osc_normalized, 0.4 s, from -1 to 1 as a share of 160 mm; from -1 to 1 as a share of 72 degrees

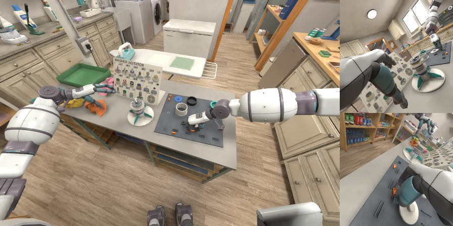R 508 -202 30, 0 0 -100, 31 95 0, 10, tips 21 35 153, 23 77 155, 8 54 84. L 717 345 175, 22 -55 -80, -31 74 -60, 119, tips 21 14 152, 30 -130 154, 6 -130 154. Base. Head -6 52. Camera 148 -8 702, 61 -7 -79, -11 -99 0

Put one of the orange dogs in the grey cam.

[0.028, 0.074, 0.158, 0.000, 0.000, -0.021, 1.00, 0.000, 0.000, 0.000, 0.000, 0.000, 0.000, 0.000, 0.000, 0.000, 0.000, 0.000, 0.000, 0.000, 0.000, 0.000, -1.00, 0.000, 0.000, 0.000, 0.000, 0.000, 0.000, 0.000, 0.000, 0.000, 0.000, 0.000, 0.000, 0.000, 0.000]
